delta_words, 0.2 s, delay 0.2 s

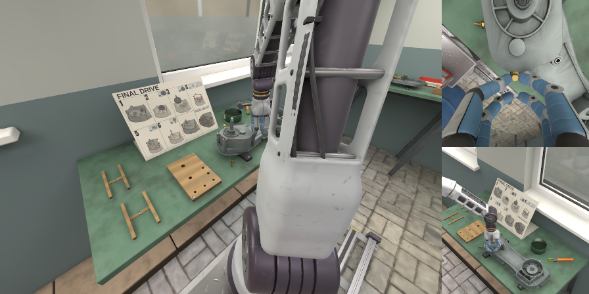R 162 365 546, 10 100 1, -2 0 100, 10, tips 18 -13 147, 18 13 147, -18 12 146, -18 -12 147. Base. Head -39 40. Camera 490, 0 64 77, 100 0 0

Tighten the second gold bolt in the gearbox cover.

R left 1 near 3 cw 14 close 10t500504498i500495498m500496498r500505498 B500500500
